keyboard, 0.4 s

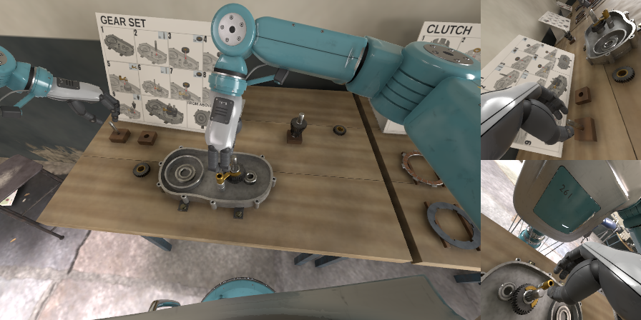R -29 340 242, -3 100 4, -30 3 -95, 25, tips 15 27 124, 23 67 125, 6 67 126. L -383 394 418, 2 99 10, -90 7 -44, 23, tips 15 -28 125, 23 -65 125, 6 -66 125. Base. Head -6 55. Camera 478, 0 82 57, 100 0 0

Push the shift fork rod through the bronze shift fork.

R> d91 r13 w47 i10 e25 j9 z15 thumb 0 -9 0 index 0 9 0 middle 1 10 0 L> f17 s1 k3 l1 x10 thumb 0 -6 0 index 0 4 0 middle 0 5 0
